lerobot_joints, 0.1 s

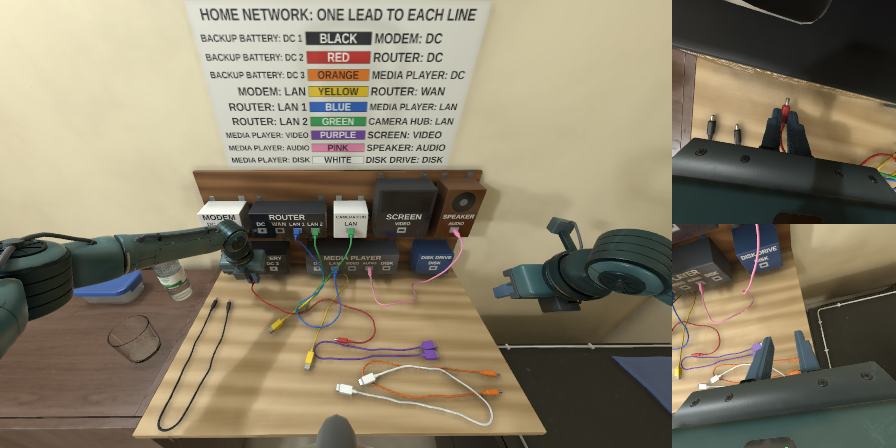R joints 40 84 -42 130 63 -70 47, 424 -343 217, 50 0 -87, 0 -100 0, 30. L joints 82 34 -107 67 82 -56 40, 608 249 54, 25 0 -97, 2 -100 0, 10. Torso joints 492. Base. Head 0 34. Camera 118 0 588, 83 0 -56, 0 -100 0
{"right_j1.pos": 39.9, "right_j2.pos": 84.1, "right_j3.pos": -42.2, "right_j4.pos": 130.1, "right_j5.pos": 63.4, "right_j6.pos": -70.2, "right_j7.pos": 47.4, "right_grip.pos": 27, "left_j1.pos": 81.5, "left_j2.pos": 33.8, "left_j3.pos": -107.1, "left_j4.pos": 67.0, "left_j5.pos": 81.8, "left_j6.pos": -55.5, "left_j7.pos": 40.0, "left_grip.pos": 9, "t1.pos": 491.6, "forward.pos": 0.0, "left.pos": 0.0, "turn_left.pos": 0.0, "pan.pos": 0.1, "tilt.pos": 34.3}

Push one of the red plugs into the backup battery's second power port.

{"right_j1.pos": 39.9, "right_j2.pos": 84.1, "right_j3.pos": -42.2, "right_j4.pos": 130.1, "right_j5.pos": 63.4, "right_j6.pos": -70.2, "right_j7.pos": 47.4, "right_grip.pos": 27, "left_j1.pos": 81.5, "left_j2.pos": 33.4, "left_j3.pos": -106.8, "left_j4.pos": 66.0, "left_j5.pos": 82.3, "left_j6.pos": -55.7, "left_j7.pos": 39.1, "left_grip.pos": 0, "t1.pos": 491.6, "forward.pos": 0.0, "left.pos": 0.0, "turn_left.pos": 0.0, "pan.pos": 0.1, "tilt.pos": 34.2}
